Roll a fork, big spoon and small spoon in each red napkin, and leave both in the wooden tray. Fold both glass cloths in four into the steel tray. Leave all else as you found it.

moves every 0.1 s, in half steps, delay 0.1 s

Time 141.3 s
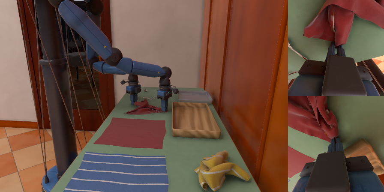C516 R532610553500600500564500577006e461525528 L483611587500600500431500427012e411544621

hold
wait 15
R500500500500500500495 L500500500499500502494
L500500500499500502494
L500502500500500500494
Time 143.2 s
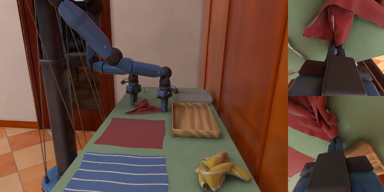C516 R532610553500600500564500577006e461525528 L483611587500600500431500427012e411544621

hold
hold
hold
hold
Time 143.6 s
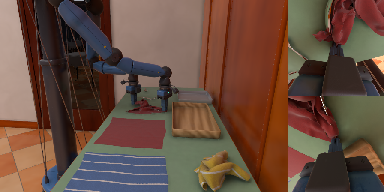C516 R532610553500600500565500576003e461525528 L483611587500600500431500427004e411544621

hold
hold
hold
hold
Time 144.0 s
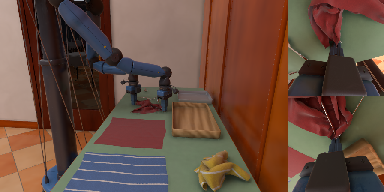C516 R532610553500600500564500577002e461525528 L483611587500600500431500427004e411544621

hold
hold
hold
hold
hold
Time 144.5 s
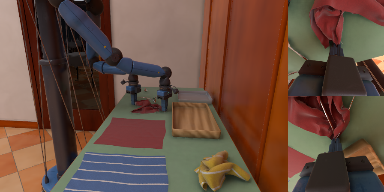C516 R532610553500600500564500577002e461525528 L483611587500600500431500427004e411544621

hold
hold
hold
hold
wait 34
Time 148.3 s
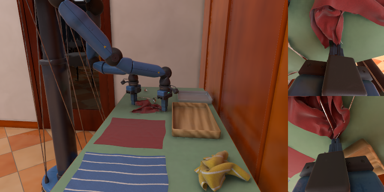C516 R532610553500600500564500577002e461525528 L483611587500600500431500427004e411544621

hold
R500496500 L498494499
R500492500 L498486499
R498490499 L500482500
R498490499 L500484500
L497488501
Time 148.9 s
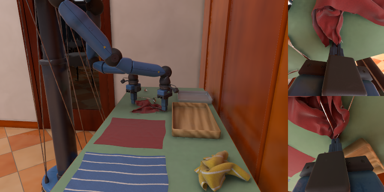C516 R532609553500600500564500577002e460525528 L483609587500600500431500427004e411544621

R502496501 L494492504
L491496507
R500498500 L488498509
L486498510
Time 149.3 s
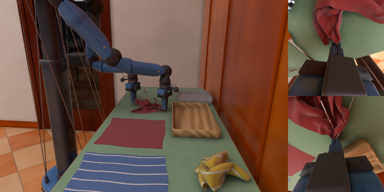C516 R532608553500600500564500577002e460526528 L482607589500600500431500427004e409544622

L485496512
L482496515
L480498514
R500498500 L481498512
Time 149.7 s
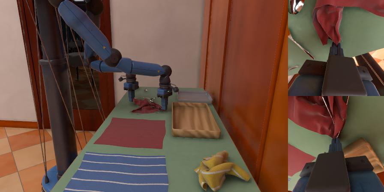C516 R532608553500600500564500577002e460526528 L479607591500600500431500427004e406543623

L480498514
L483498513
L485500512
L488500509
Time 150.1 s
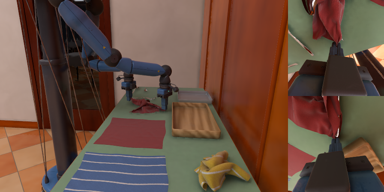C516 R532608553500600500564500577002e460526528 L474606594500600500431500427004e400542625

L489498507
hold
hold
L500500500
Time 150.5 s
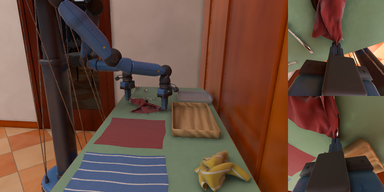C516 R532608553500600500564500577002e460526528 L473606595500600500431500427004e399541626

hold
hold
hold
hold
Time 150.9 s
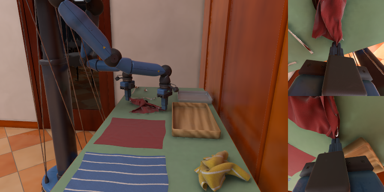C516 R532608553500600500564500577002e460526528 L473606595500600500431500427004e399541626

hold
hold
hold
hold
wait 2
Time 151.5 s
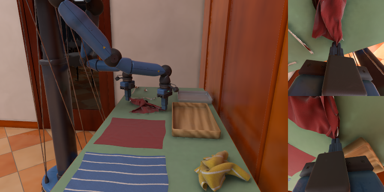C516 R532608553500600500564500577002e460526528 L473606595500600500431500427004e399541626

hold
hold
hold
hold
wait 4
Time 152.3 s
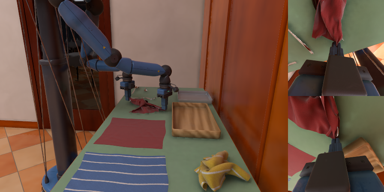C516 R532608553500600500564500577002e460526528 L473606595500600500431500427004e399541626

hold
hold
hold
hold
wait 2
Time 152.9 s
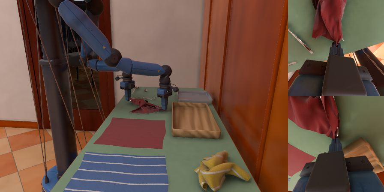C516 R532608553500600500564500577002e460526528 L473606595500600500431500427004e399541626

hold
hold
hold
hold
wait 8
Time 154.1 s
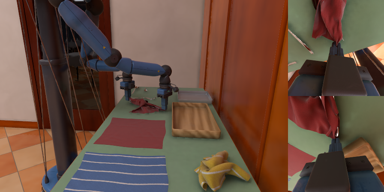C516 R532608553500600500564500577002e460526528 L473606595500600500431500427004e399541626

hold
hold
hold
hold
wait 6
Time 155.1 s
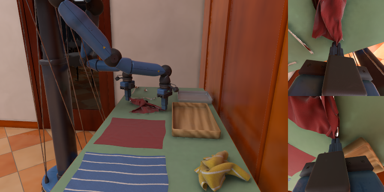C516 R532608553500600500564500577002e460526528 L473606595500600500431500427004e399541626

R501496498 L497498503
R503492499 L494498504
R503488497 L492496506
R503486497 L491496507
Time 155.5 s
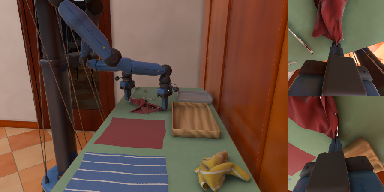C516 R532607553500600500564500577002e460526528 L472606596500600500431500427004e398541626

R503486497 L489496507
R506484496 L488496509
R506484496 L488496509
R506484496 L488496509
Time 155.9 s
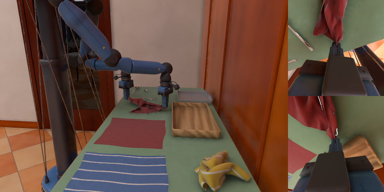C516 R533604552500600500564500577002e459526527 L470605598500600500431500427004e396540626

R506484496 L486496510
R506482496 L486496510
R506484494 L488496511
R506486496 L488496509
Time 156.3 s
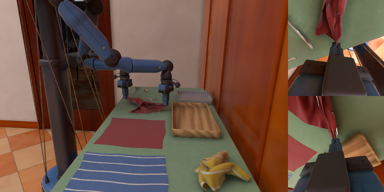C516 R533600552499600501564500577002e459526527 L468604600500600500431500427003e392539627

R505488498 L490498505
R505492498 L492498506
hold
hold
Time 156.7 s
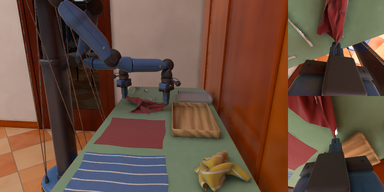C516 R534599551499600501564500577002e459526526 L467604600500600500431500427003e391538627

R503496499
hold
hold
R508498494
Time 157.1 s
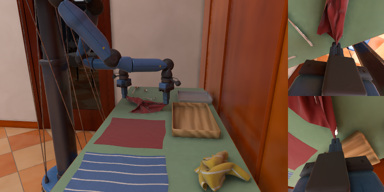C516 R534598551499600501564500577002e459526526 L467604600500600500431500427003e391538627

R512498491
R515496488
R518496485
R520496484 L497500501502500501495
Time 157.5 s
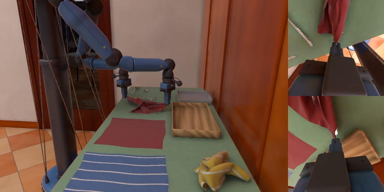C516 R537598549500600500564500577002e462525526 L466604601500600500431500427002e391538627

R520498486 L500500500500500500500
R520496486
R519496483
R517496487
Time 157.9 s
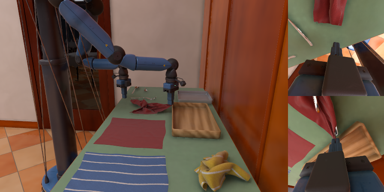C516 R540598546500600500564500577002e465522525 L466604601500600500431500427000e391538627

R508498494
hold
hold
hold
hold
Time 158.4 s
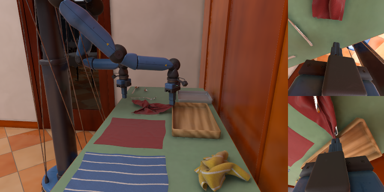C516 R542597545500600500564500577002e467521525 L466604601500600500431500427000e391538627

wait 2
L504486499500500500517
L509470499500500500533
L513462498
L516458497500500500540
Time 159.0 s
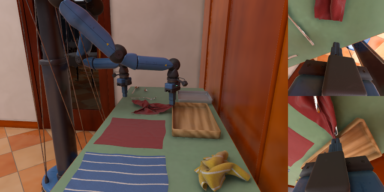C516 R542597545500600500564500577002e467521525 L467601600500600500431500427000e392539627

L518458498500500500538
L522464497500500500530
L529472495500504500500
L536480494500510500508
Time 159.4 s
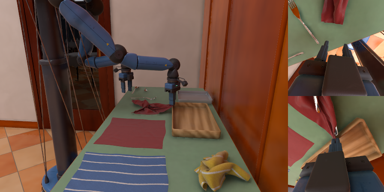C516 R542597545500600500564500577002e467521525 L471592600500600500431500427055e395540625

L545484492500518500500
L552484491502524501507
L557484488502528501500
L562486486500532500507
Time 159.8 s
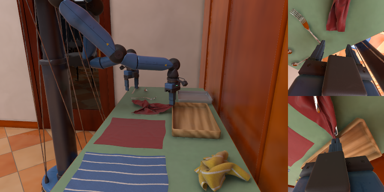C516 R542597545500600500564500577002e467521525 L483587598500600500421500439070e409544620

L564486486500536500500
L560488487500536500506
L555490488500532500500
L551490488500530500507
